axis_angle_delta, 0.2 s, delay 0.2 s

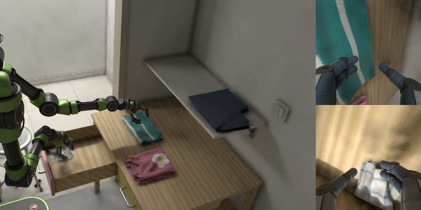R 389 119 670, 30 -4 -95, -88 -40 -26, 47, tips 0 -32 145, 12 32 146, -12 32 147. L 845 69 839, 62 -12 -77, 75 -20 63, 44, tips 0 31 145, 12 -30 147, -12 -30 147. Base. Camera 53 -1356 2104, 43 69 -58, 88 -46 10

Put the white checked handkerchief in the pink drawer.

right position: 0.1 2.5 0.1; rotation: 0.51 -0.27 -0.82 7.0; gripper: 4.4; thumb: 0.0 0.2 0.0; index: 0.0 -0.1 0.0; middle: 0.0 -0.2 0.0
left position: 0.0 0.0 0.0; gripper: 4.4; thumb: 0.0 0.0 0.0; index: 0.0 0.0 0.0; middle: 0.0 0.0 0.0
base: 0.0 0.0 0.0
